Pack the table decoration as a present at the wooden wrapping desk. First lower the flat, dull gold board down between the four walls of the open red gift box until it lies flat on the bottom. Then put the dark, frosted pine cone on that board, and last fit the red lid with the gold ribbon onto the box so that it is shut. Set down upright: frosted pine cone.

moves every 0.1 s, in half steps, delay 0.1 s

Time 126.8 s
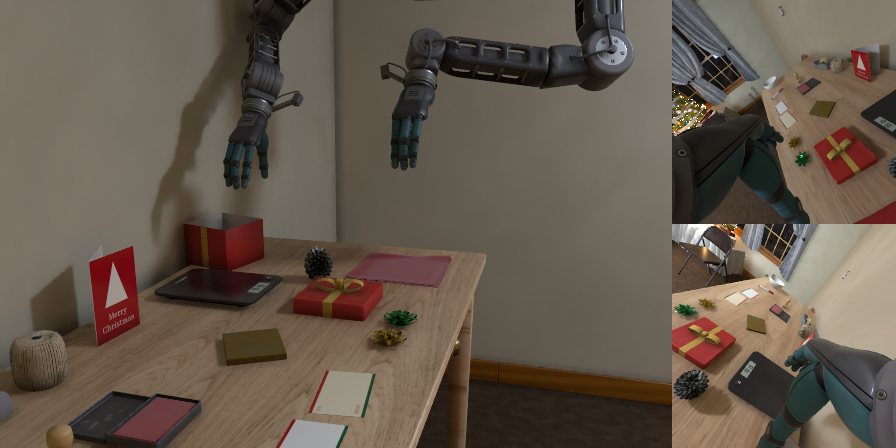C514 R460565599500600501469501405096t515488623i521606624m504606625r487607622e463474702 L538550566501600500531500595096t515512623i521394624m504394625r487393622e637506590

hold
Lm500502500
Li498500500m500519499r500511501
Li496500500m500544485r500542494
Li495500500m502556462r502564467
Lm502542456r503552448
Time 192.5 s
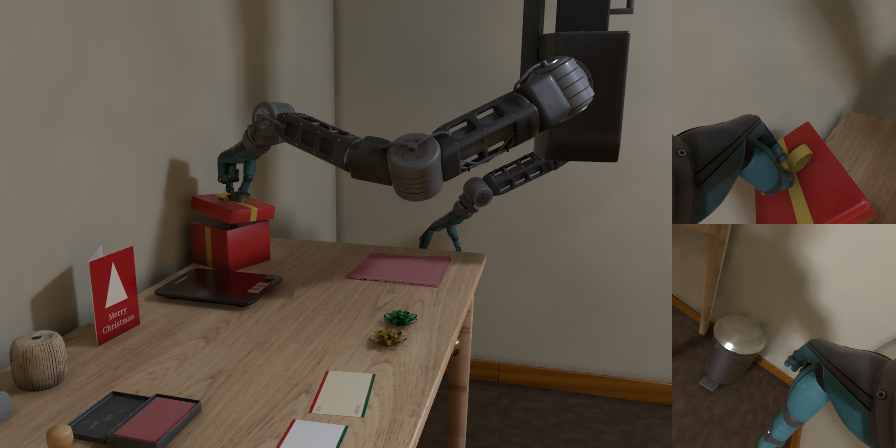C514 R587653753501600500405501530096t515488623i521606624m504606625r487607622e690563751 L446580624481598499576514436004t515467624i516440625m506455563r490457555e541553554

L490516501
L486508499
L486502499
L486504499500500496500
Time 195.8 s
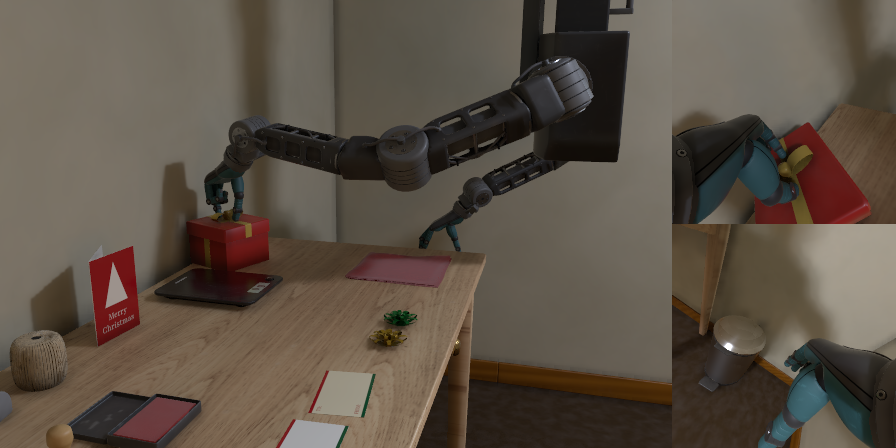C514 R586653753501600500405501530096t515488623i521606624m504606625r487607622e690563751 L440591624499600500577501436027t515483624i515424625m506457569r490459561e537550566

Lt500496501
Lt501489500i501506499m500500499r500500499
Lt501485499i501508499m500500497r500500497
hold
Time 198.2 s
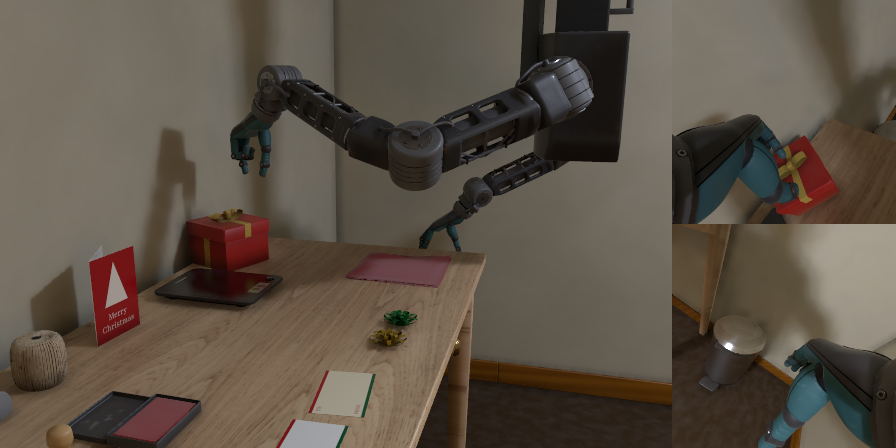C514 R586653753501600500405501530096t515488623i521606624m504606625r487607622e690563751 L457564620500600500577500436024t515481624i515425626m506457574r490460566e540547549

hold
hold
hold
hold
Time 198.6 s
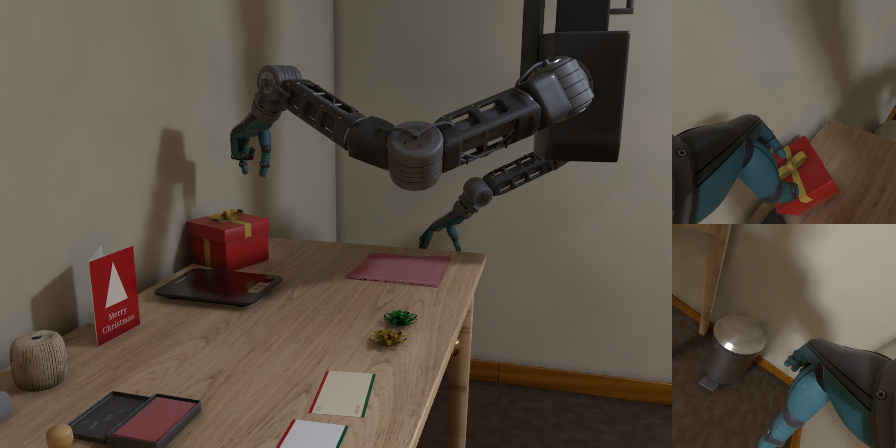C514 R586653753501600500405501530096t515488623i521606624m504606625r487607622e690563751 L457564620500600500577500436024t515481624i515425626m506457574r490460566e540547549

done
